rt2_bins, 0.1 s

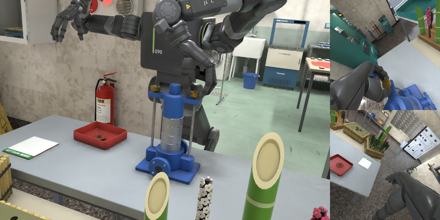R 292 -341 323, 0 0 -100, 100 0 0, 96, tips 15 -12 123, 21 106 124, 4 106 125, -13 107 122, -28 104 102. L 457 307 253, 0 0 -100, 24 -97 0, 20, tips 16 -29 124, 23 -63 125, 7 -64 125, -10 -40 63, -21 -39 57. Base. Camera 1184 612 455, -83 -45 -31, -50 86 7

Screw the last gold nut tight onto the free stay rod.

0 128 128 128 128 128 128 0 128 128 128 128 128 128 128 128 128 128 128 128 128 128 128 128 128 128 128 128 88 243 128 128 128 128 128 128 128 128 128 128 128 128 128 128 128 128 128 128
